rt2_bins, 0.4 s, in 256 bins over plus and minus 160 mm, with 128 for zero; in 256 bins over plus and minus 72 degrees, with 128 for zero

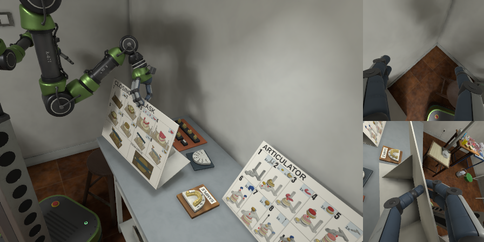R 256 -481 332, -60 -42 -68, -80 38 47, 0, tips 0 -7 144, 12 8 146, -12 7 146. L 610 416 183, 57 20 -80, 21 -97 -9, 126, tips 0 75 145, 12 -74 147, -12 -74 147. Base. Camera -471 -998 849, 75 35 -56, 47 -88 9

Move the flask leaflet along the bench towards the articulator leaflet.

0 96 79 136 129 128 133 255 128 128 128 128 128 128 128 128 128 128 128 128 128 128 128 0 128 128 128 128 128 128 128 128 128 128 128 128
